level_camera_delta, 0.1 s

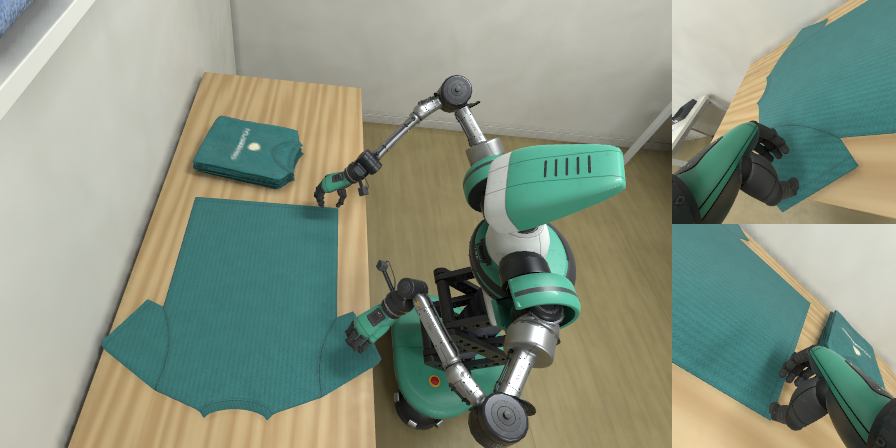R 100 1083 929, 1 100 0, -100 1 1, 38, tips 15 20 124, 21 73 125, 4 73 125, -12 74 122, -28 76 109. L 188 1075 463, -1 100 0, 87 0 50, 37, tips 15 -21 124, 21 -73 125, 4 -73 125, -12 -74 122, -28 -76 109. Base. Camera 1134, 9 79 61, 99 -11 0

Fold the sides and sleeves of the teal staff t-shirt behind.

R501511500500500500501t500500500i500499500m500500500r500500500l500500500 L502511501t500500500i500501500m500500500r500500500l500500500
